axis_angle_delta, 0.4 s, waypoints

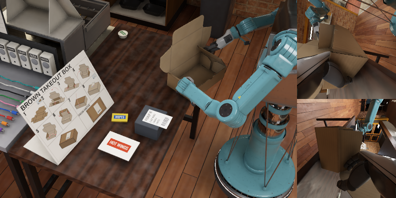R 415 -129 896, 75 -17 -64, 25 97 3, 45, tips 15 17 124, 21 76 126, 4 77 126. L 473 139 797, 48 -20 -85, 20 97 -12, 4, tips 11 -33 124, 21 -50 121, 5 -54 122. Base. Camera 114 1455 2078, 26 -66 -71, -92 -39 2

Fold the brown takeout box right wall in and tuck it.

right position: 0.5 1.5 0.5; rotation: -0.48 0.15 -0.86 6.9; gripper: 6.2; thumb: 0.0 -0.9 0.0; index: 0.1 1.5 -0.1; middle: -0.1 0.8 0.0
left position: -0.1 -0.2 -0.7; rotation: -0.52 0.01 -0.85 1.3; gripper: 0.0; thumb: 0.6 -2.5 -1.0; index: -0.1 0.8 -0.4; middle: 0.0 0.4 -0.2
base: 0.0 0.0 0.0
